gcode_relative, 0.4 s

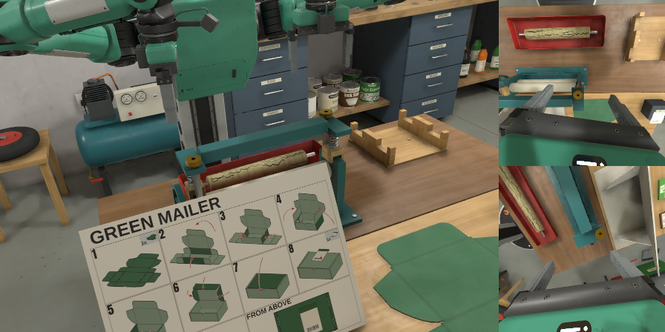R 626 -210 1135, 1 -1 -100, 98 -21 1, 110. L 572 140 1134, 1 0 -100, 18 98 0, 110. Base. Camera 1369 -317 1420, -82 28 -51, 36 93 -8

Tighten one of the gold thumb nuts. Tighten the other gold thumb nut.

T1 G91 G1 X-85.4 Y-15.3 Z4.6 A0.1 B0.2 C10.9 S109.8
T2 G91 G1 X-69.4 Y17.9 Z6.0 A0.1 B0.3 C13.1 S109.8
